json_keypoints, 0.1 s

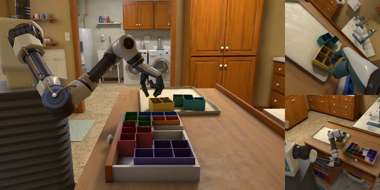R 493 -401 89, 0 0 -100, 97 -23 0, 18, tips 15 30 124, 24 63 126, 7 63 126, -10 41 66, -21 39 59. Base. Camera 133 -1227 314, 35 90 -25, 93 -36 -1
{"arm": {"points": [492.1, -401.1, 209.0, 474.3, -396.6, 88.9, 510.9, -405.2, 89.1], "thumb": [15.4, 30.3, 124.2], "index": [24.0, 62.7, 125.6], "middle": [6.6, 63.2, 125.7], "ring": [-10.4, 40.6, 65.7], "little": [-21.3, 38.8, 59.3]}, "base": [0.0, 0.0, 0.000]}

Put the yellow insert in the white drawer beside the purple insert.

{"arm": {"points": [511.4, -406.8, 209.3, 493.6, -402.3, 89.2, 530.2, -410.8, 89.4], "thumb": [15.3, 30.2, 124.1], "index": [23.9, 62.7, 125.6], "little": [-20.7, 38.9, 58.8]}}
